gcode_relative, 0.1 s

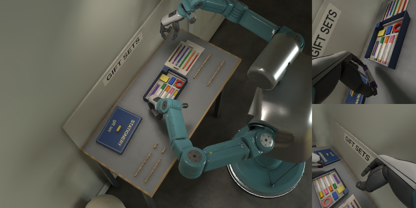R 635 -77 278, -9 33 -94, 97 26 0, 11, tips 15 28 125, 15 65 125, 7 43 74. L 599 209 86, 14 22 -97, -83 56 0, 52, tips 15 0 124, 15 -90 125, 6 -45 62. Base. Camera 194 831 1799, 22 -35 -91, -91 -40 -7

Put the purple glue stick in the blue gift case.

T1 G91 G1 X0.0 Y0.0 Z0.0 A0.0 B0.0 C0.0 S10.8
T2 G91 G1 X4.9 Y-9.6 Z0.3 A0.0 B0.0 C-5.1 S37.1
